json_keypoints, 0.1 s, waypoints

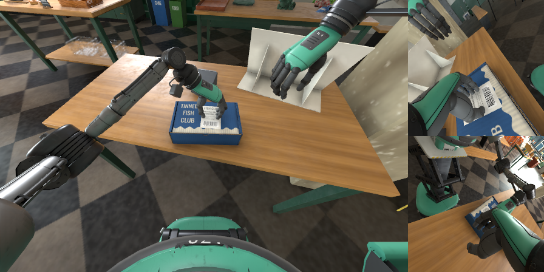R 472 -249 1026, 6 -16 -99, -32 93 -17, 40, tips 15 19 124, 21 75 126, 4 75 126, -13 75 122, -28 77 109. L 503 -26 895, 0 -2 -100, 4 100 -2, 39, tips 15 -20 124, 21 -74 126, 4 -74 125, -13 -74 122, -28 -76 109. Base. Head 0 46. Camera 143 0 1264, 58 0 -81, 0 -100 0
{"right": {"points": [465.7, -229.7, 1144.4, 482.1, -277.2, 1031.4, 462.5, -221.0, 1021.1], "thumb": [14.9, 19.4, 124.4], "index": [21.2, 74.6, 125.7], "middle": [4.3, 75.0, 125.8], "ring": [-12.7, 75.1, 121.9], "little": [-27.8, 76.5, 109.5]}, "left": {"points": [502.7, -23.6, 1015.0, 504.3, 3.8, 894.5, 502.1, -55.1, 895.6], "thumb": [15.0, -20.0, 124.4], "index": [21.2, -73.6, 125.7], "middle": [3.6, -74.4, 125.4], "ring": [-12.5, -74.3, 122.1], "little": [-27.5, -76.4, 108.9]}, "base": [0.0, 0.0, 0.000], "head": [-0.001, 0.801]}

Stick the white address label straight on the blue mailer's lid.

{"right": {"points": [465.1, -230.0, 1144.6, 481.9, -277.3, 1031.4, 461.6, -221.0, 1021.1], "thumb": [14.9, 18.8, 124.3], "index": [21.3, 74.5, 125.7], "middle": [3.5, 75.6, 125.8], "little": [-27.8, 76.7, 109.5]}, "left": {"points": [469.4, -19.6, 1018.3, 471.1, 6.9, 897.6, 468.8, -52.5, 899.1], "thumb": [14.5, -19.6, 124.4], "index": [21.2, -73.9, 125.8], "middle": [3.6, -74.2, 125.3]}, "head": [-0.004, 0.800]}
